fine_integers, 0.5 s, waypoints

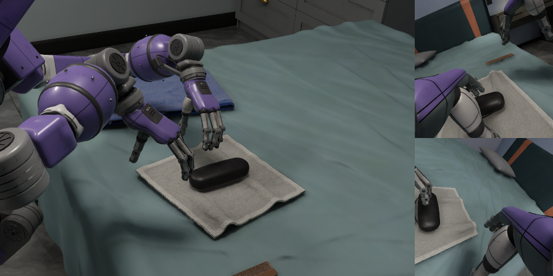R 589 79 154, 0 0 -100, 100 0 0, 96, tips 15 -12 123, 21 106 124, 4 106 125, -13 107 122. L 603 281 96, -5 -27 -96, -79 60 -12, 85, tips 15 3 124, 21 -97 125, 4 -97 125, -12 -97 122. Camera 875 -737 767, -19 82 -54, 97 26 5
58890,7852,15441,22221,22199,-12,9600,1492,-1202,12307,2112,10564,12425,394,10632,12533,-1255,10667,12163,60349,28137,9632,13016,-26563,3303,8486,1514,310,12432,2099,-9694,12510,411,-9657,12525,-1239,-9740,12155

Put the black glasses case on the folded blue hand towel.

58883,7850,15460,22222,22204,-5,9600,1492,-1200,12307,2112,10562,12425,393,10631,12533,-1256,10666,12164,65494,25073,10138,11938,-28342,1224,8496,1528,298,12448,2094,-9699,12507,407,-9597,12526,-1248,-9791,12162
